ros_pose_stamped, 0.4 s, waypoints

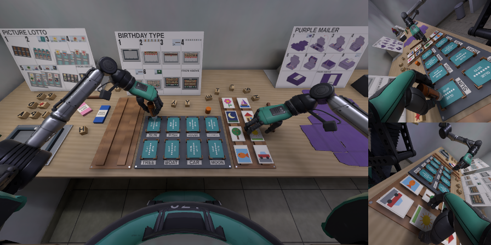R 397 -315 41, 0 1 -100, -1 100 1, 66, tips 15 6 124, 24 87 126, 6 87 126, -10 40 66, -21 39 60. L 479 141 80, 0 -1 -100, 0 100 -1, 18, tips 15 -31 124, 24 -66 125, 6 -64 125, -10 -43 55, -22 -42 50. Base. Head 0 48. Camera 127 0 493, 57 0 -82, 0 -100 0
right_pose: {position: {x: 0.3972, y: -0.3155, z: 0.0411}, orientation: {x: 0.003, y: -1.000, z: -0.006, w: 0.002}}
right_gripper: {position: 0.0655}
right_thumb: {thumb_x: 0.0153, thumb_y: 0.0063, thumb_z: 0.1241}
right_index: {index_x: 0.0236, index_y: 0.0868, index_z: 0.1256}
right_middle: {middle_x: 0.0061, middle_y: 0.0870, middle_z: 0.1256}
right_ring: {ring_x: -0.0098, ring_y: 0.0399, ring_z: 0.0662}
right_little: {little_x: -0.0210, little_y: 0.0394, little_z: 0.0598}
left_pose: {position: {x: 0.4792, y: 0.1415, z: 0.0799}, orientation: {x: 0.000, y: -1.000, z: 0.003, w: 0.001}}
left_gripper: {position: 0.0182}
left_thumb: {thumb_x: 0.0146, thumb_y: -0.0313, thumb_z: 0.1239}
left_index: {index_x: 0.0243, index_y: -0.0655, index_z: 0.1251}
left_middle: {middle_x: 0.0061, middle_y: -0.0636, middle_z: 0.1253}
left_ring: {ring_x: -0.0099, ring_y: -0.0432, ring_z: 0.0555}
left_little: {little_x: -0.0218, little_y: -0.0420, little_z: 0.0504}
base: {forward: 0.0000, left: 0.0000, turn_left: 0.000}
head: {pan: 0.001, tilt: 0.846}

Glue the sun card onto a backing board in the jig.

right_pose: {position: {x: 0.3975, y: -0.3151, z: 0.0281}, orientation: {x: 0.003, y: -1.000, z: -0.006, w: 0.002}}
right_thumb: {thumb_x: 0.0154, thumb_y: 0.0064, thumb_z: 0.1242}
right_index: {index_x: 0.0235, index_y: 0.0869, index_z: 0.1256}
right_middle: {middle_x: 0.0061, middle_y: 0.0872, middle_z: 0.1257}
right_ring: {ring_x: -0.0098, ring_y: 0.0401, ring_z: 0.0653}
right_little: {little_x: -0.0208, little_y: 0.0394, little_z: 0.0600}
left_pose: {position: {x: 0.4792, y: 0.1413, z: 0.0724}, orientation: {x: 0.000, y: -1.000, z: -0.001, w: 0.000}}
left_gripper: {position: 0.0038}
left_thumb: {thumb_x: 0.0186, thumb_y: -0.0563, thumb_z: 0.1149}
left_index: {index_x: 0.0218, index_y: -0.0510, index_z: 0.1203}
left_middle: {middle_x: 0.0056, middle_y: -0.0504, middle_z: 0.1194}
left_ring: {ring_x: -0.0103, ring_y: -0.0428, ring_z: 0.0557}
left_little: {little_x: -0.0213, little_y: -0.0417, little_z: 0.0510}
base: {forward: -0.0001, left: 0.0000, turn_left: 0.000}
head: {pan: 0.001, tilt: 0.844}
